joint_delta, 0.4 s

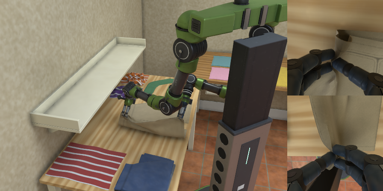R joints -41 -4 104 53 -95 86, 283 122 168, -4 27 -96, 74 -64 -20, 0, tips 0 -7 143, 12 5 145, -12 4 146. L joints 18 11 79 20 -67 111, 557 388 98, 0 30 -95, 74 -64 -20, 0, tips 0 4 140, 12 -9 145, -12 -9 145. Torso joints 781. Base. Camera -917 932 1182, 78 -36 -51, -43 -90 -2

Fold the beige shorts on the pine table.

R499500500500501501500t500520489i500483491m500483491 L501500500501500499500t500488494i500515493m500515493 B576433501
